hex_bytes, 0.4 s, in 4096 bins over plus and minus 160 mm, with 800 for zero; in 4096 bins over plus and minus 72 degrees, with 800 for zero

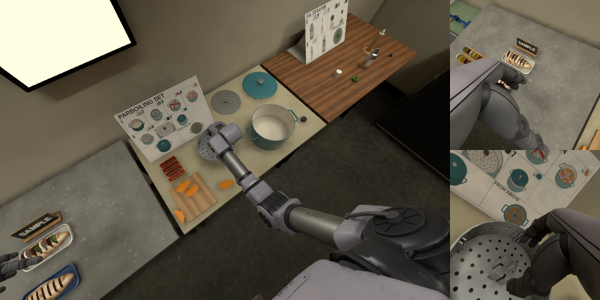R -46 814 424, -1 100 0, -53 0 85, 62, tips 15 8 124, 24 84 126, 5 86 125, -11 40 66, -27 38 60. L -468 487 -63, 40 86 32, 90 -44 6, 96, tips 15 12 123, 26 -105 124, 5 -106 125, -16 -106 122, -40 -102 103. Base. Head -35 66. Camera 933, 0 91 41, 100 0 0

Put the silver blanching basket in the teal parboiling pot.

7FB80381C80F7FE7FF7088018368007F97CF8008007DD8017FF80080E7FD7F2801800800800800800800000800800800800800800800800800800800800800800800800800800800800
